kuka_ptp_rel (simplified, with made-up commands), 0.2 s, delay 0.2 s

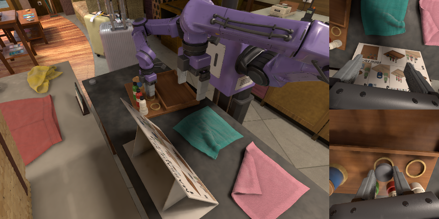R joints 75 62 93 136 -68 -107 101, 344 -175 67, -1 0 -100, -12 99 0, 39. L joints 153 55 61 124 93 114 -157, 350 190 323, 0 0 -100, 0 100 0, 94. Torso joints 739. Base. Camera 652 572 673, -34 -65 -68, -87 49 -2

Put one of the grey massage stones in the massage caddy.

R: PTP_REL {A1 -2.04, A2 -0.27, A3 -0.50, A4 -0.63, A5 -2.94, A6 1.33, A7 -0.83}
R: GRIP(37.4)
L: PTP_REL {A1 0.05, A2 -0.06, A3 0.02, A4 -0.11, A5 0.03, A6 0.10, A7 -0.09}
